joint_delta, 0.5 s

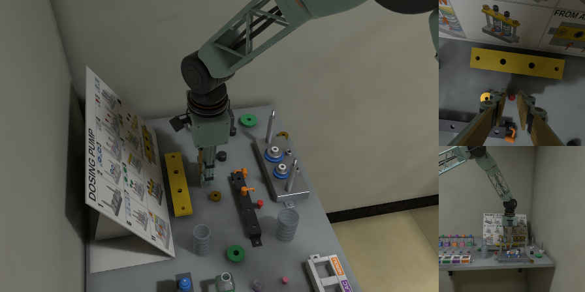R joints 56 51 90 0 39 124, 511 -720 41, 0 0 -100, -1 -100 0, 26. Torso joints 167. Base. Camera 658 -42 885, -18 -66 -73, -98 22 4

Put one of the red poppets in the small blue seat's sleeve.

R502491507500501498484 B500500500
